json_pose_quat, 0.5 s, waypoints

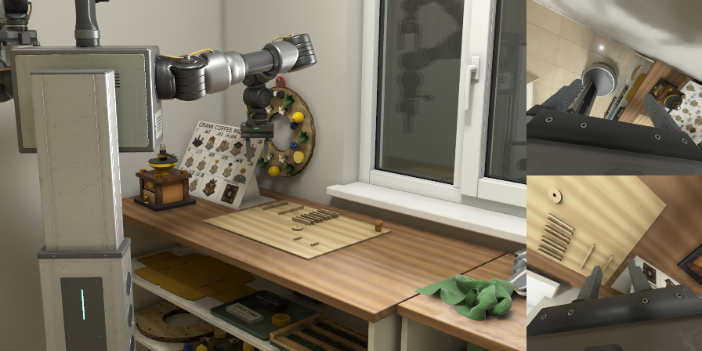R 472 -445 207, 0 1 -100, 4 100 1, 46. L 409 308 518, -1 0 -100, 79 -61 -1, 110. Base. Camera -1752 -443 666, 97 -1 -23, -1 -100 -1
{"right": {"position": [0.472, -0.445, 0.207], "rotation": [0.000, -0.021, -1.000, -0.003], "gripper": 0.046}, "left": {"position": [0.409, 0.308, 0.518], "rotation": [0.002, -0.898, -0.439, 0.003], "gripper": 0.110}, "base": [0.000, 0.000, 0.000]}

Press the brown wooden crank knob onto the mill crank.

{"right": {"position": [0.382, -0.619, 0.144], "rotation": [0.000, -0.203, -0.979, -0.002]}, "left": {"rotation": [0.003, -0.898, -0.439, 0.002]}}
